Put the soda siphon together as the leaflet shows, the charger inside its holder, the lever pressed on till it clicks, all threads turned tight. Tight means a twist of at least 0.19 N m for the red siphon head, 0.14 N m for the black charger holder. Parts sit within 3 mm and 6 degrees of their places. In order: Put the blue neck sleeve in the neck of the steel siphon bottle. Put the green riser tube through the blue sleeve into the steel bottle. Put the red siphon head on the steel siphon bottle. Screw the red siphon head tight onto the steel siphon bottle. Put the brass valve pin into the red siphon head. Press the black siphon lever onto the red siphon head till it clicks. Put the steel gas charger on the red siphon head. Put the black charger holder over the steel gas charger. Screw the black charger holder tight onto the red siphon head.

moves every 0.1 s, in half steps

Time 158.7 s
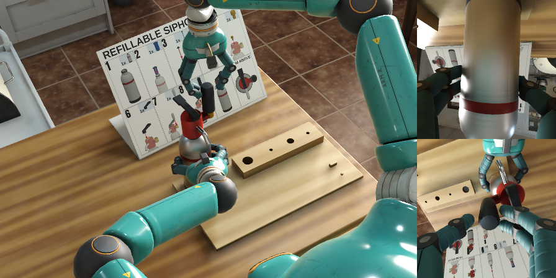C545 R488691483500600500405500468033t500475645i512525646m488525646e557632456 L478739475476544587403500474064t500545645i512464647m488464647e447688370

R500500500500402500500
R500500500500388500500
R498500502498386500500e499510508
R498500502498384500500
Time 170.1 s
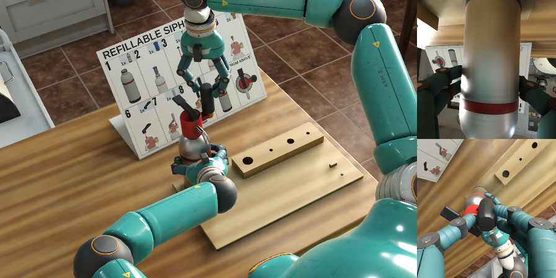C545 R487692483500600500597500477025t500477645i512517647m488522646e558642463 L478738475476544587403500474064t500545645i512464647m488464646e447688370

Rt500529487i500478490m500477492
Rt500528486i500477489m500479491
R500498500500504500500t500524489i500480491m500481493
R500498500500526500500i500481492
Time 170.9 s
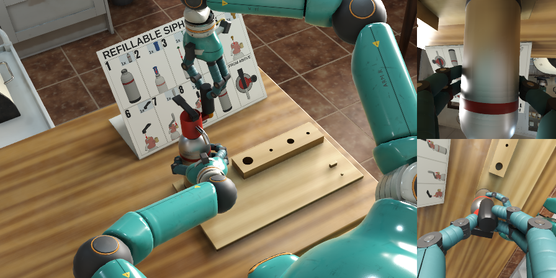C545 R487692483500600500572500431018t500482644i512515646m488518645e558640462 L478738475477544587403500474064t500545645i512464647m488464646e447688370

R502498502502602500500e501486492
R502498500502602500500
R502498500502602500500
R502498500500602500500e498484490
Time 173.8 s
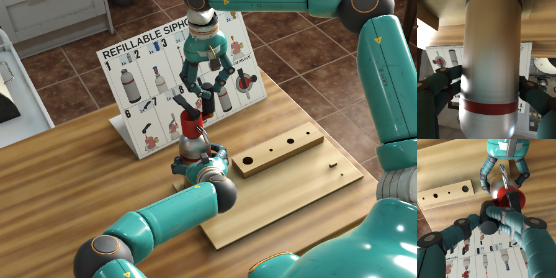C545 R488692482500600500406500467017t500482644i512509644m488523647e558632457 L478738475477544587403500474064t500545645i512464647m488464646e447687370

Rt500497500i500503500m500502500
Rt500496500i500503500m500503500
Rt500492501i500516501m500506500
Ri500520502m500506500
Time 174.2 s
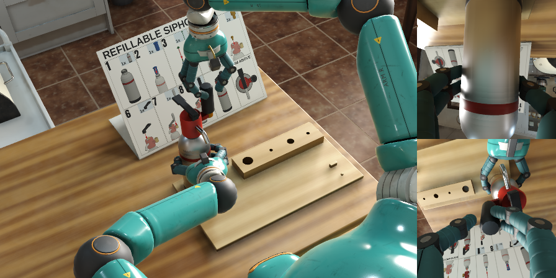C545 R488692482500600500406500467029t500476644i512517645m488528647e558632457 L478738475476544587404500474064t500545645i512464647m488464646e447687370

Rt500495501i500521501m500504500
Rt500497501i500508501m500499500
Ri500500501m500497500
hold
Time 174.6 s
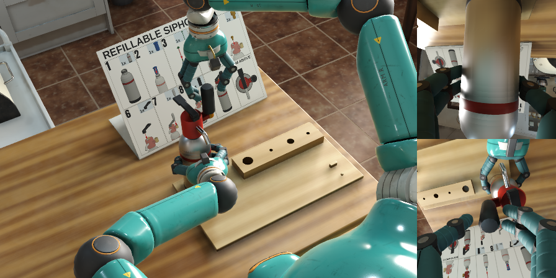C545 R488692482500600500406500467039t500473645i512529647m488528647e558632457 L478739475476544587403500474064t500545645i512464647m488464646e447687370

Ri500497500
hold
hold
R498500502500480500500i500499500m500499500
R497500505500462500500t500502500i500497500m500497500
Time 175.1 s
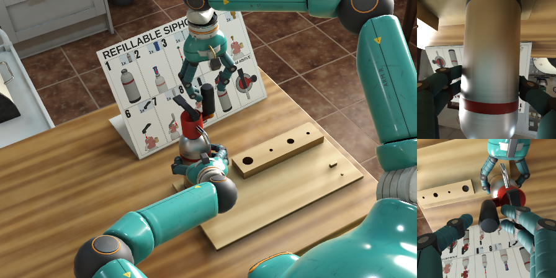C545 R488692482500600500408500462037t500473645i512527647m488527647e558632457 L478739475476544587403500474064t500545645i512464647m488464646e447687370

R495502507500460500500t500507499i500495499m500495499
R495502507500466500500t500503500i500497500m500497500
R497500505500480500500t500504500i500495500m500495500
Rt500504501
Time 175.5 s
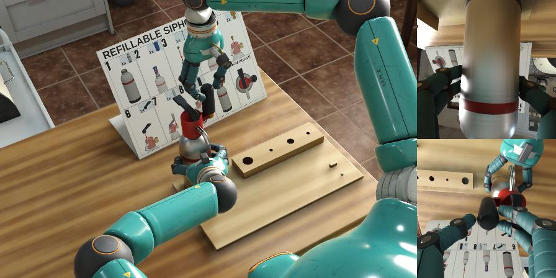C545 R487693483500600500419500441029t500477645i512523646m488523646e557634458 L478739475476544587403500474064t500545645i512464647m488464646e447687370

Ri500496500m500495500
R500500498500500500500t500504500i500495500m500495500
Rt500501500i500499500m500495500
Rt500502500i500499500m500499500
Rt500518493i500488496m500489496
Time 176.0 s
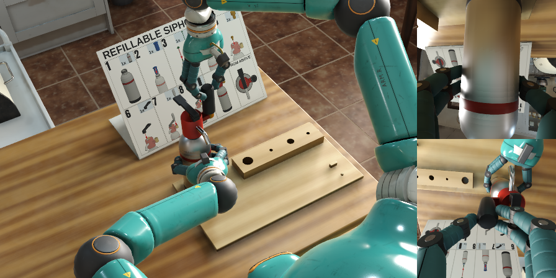C545 R487692483500600500420500441022t500480646i512520647m488518647e557634458 L478739475476544587403500474064t500545645i512464647m488464646e447687370

Rt500531484i500477490m500478490
Ri500477490
R502500500500504500500i500476490m500477490
R504500497500526500500
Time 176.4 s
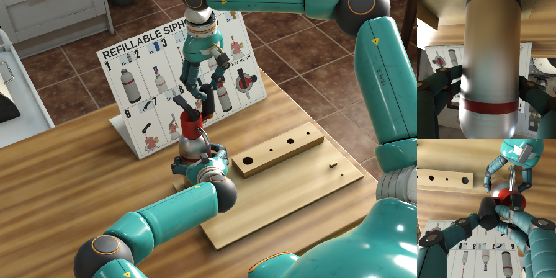C545 R487693483500600500419500442018t500483645i512519646m488517646e557634458 L478738475477544587403500474064t500545645i512464647m488464646e447687370

R503500495500546500500
R503500495500542500500t500529484i500475489m500476489
R501500496502528500500t500532481i500472487m500473487
Rt500536478i500470485m500470485
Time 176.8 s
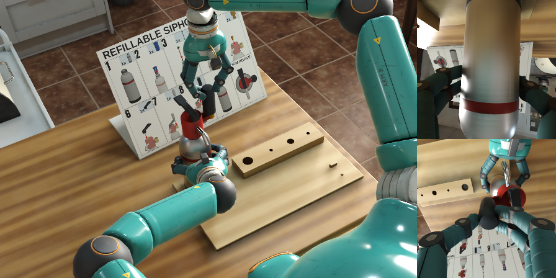C545 R488692482500600500406500465018t500483645i512518646m488517646e558632457 L478738475478544587403500475064t500546645i512465646m488464646e447687369

R500500498500506500500t500537476i500469484m500469484
R500500500
hold
hold
hold
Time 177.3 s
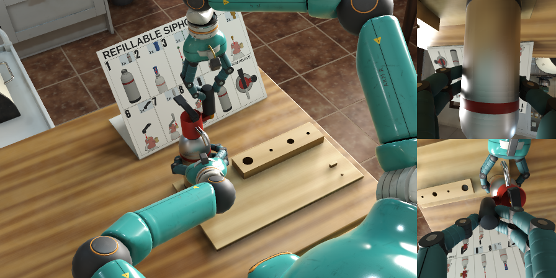C545 R488692482500600500406499465017t500484645i512519646m488517646e558632457 L478738475478544587403500476064t500546645i512465646m488464646e446687369

Rt500520491i500483494m500483494
Rt500499500i500499500m500499500
Rt500499500i500501500m500501500
Rt500498500i500503500m500502500
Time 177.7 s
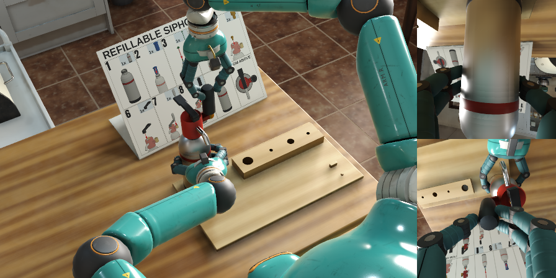C545 R488692482499600500406499466022t500481645i512520646m488520647e558632457 L478738475477544587403500475064t500546645i512465646m488464646e447687369

Rt500498500i500504500m500502500
Rt500492500i500508500m500507500
Rt500490500i500510500m500510500
Ri500506500m500510499
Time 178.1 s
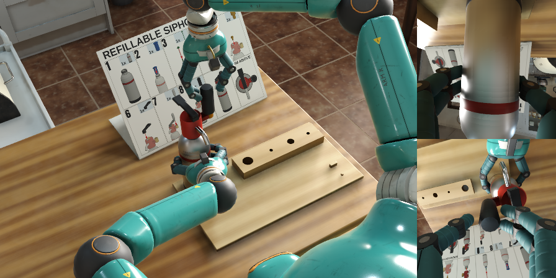C545 R488693482500600500406500467038t500472645i512529647m488527647e558632457 L478739475476544587403500474064t500546645i512465646m488464646e447687370

Ri500502500m500504500
hold
R500490500t500498500i500501500m500501500 Lt500480498i500516497m500516498
R500474500 Lt500500499i500501500m500501500
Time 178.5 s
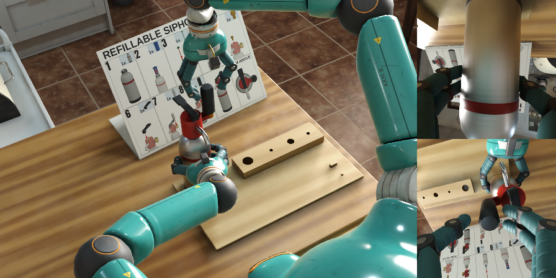C545 R488691482500600500406500467044t500469645i512530647m488530647e558632457 L478739475476544587403500474065t500546645i512464646m488464647e447687370

R503456495m500501500 Lt500502500i500499500m500499500
R510442488i500501500 L500498498t500503500i500498500m500498500
R522444476 L501496494t500500501i500499500m500499500
R536456463t500499500 L504494487t500501500i500499500m500499500
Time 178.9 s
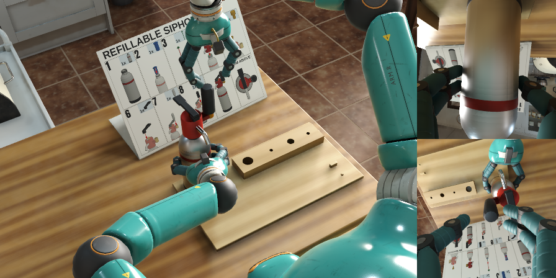C545 R491680478499600500406499467045t500469645i512531647m488531647e560629455 L478738474476544587403500474070t500549645i512462647m488461647e447687369

R547468455e550474487 L506490479t500509500i500486500m500486500
R552478450e559482491 L508482468t500515500i500480500m500480500
R548486452e555498502 L510478457t500511501m500483500
R538488463e544506506 L514470453t500503500
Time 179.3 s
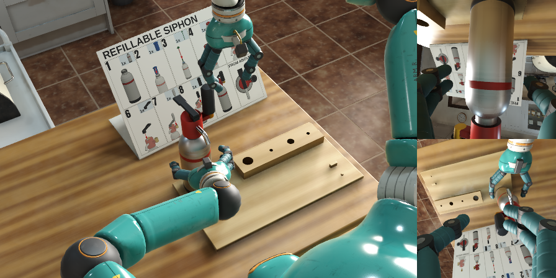C545 R501675468499600500406499467046t500468645i512531647m488531647e573625453 L480734467477544587403500474101t500562646i512444647m488444647e443685367

R524498477500500498500e523508506 L515476448500500500500t500498500
R510498490 L513470449
L513468449
L515468450
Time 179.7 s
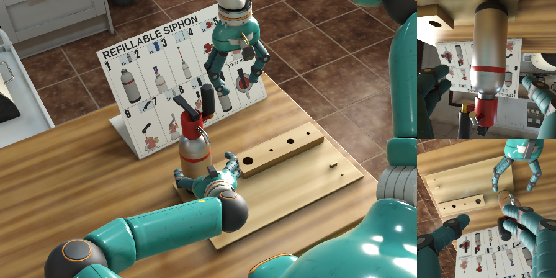C545 R503675466500600500406500467046t500468645i512531647m488531647e576626454 L483727455477543587403500474100t500559645i512442647m488442647e439681363

L512470457
L510476466e494474491
L506484479e497480494
L502492491
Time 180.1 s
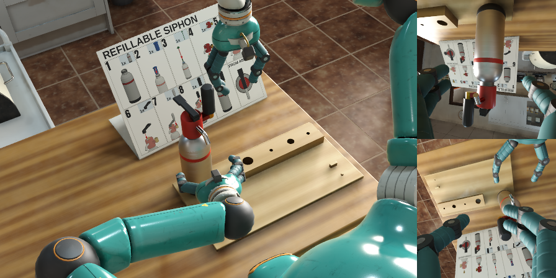C545 R503675466500600500406500467046t500468645i512531647m488531647e576626454 L485723449477543587403500474100t500559645i512442647m488442647e437676361

hold
L500500500
hold
hold
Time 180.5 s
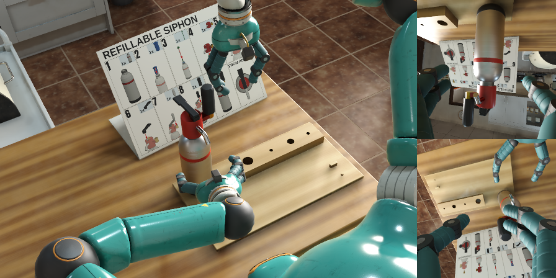C545 R503675466500600500406500467046t500468645i512531647m488531647e576626454 L485723449477543587403500474100t500559645i512442647m488442647e437676361

hold
hold
hold
hold
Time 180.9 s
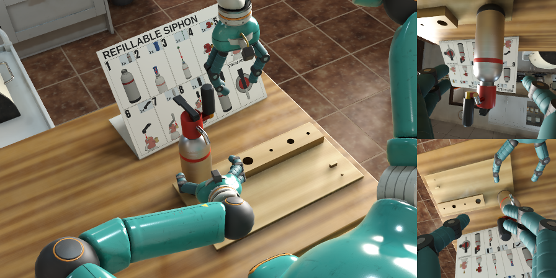C545 R503675466500600500406500467046t500468645i512531647m488531647e576626454 L485723449477543587403500474100t500559645i512442647m488442647e437676361

done
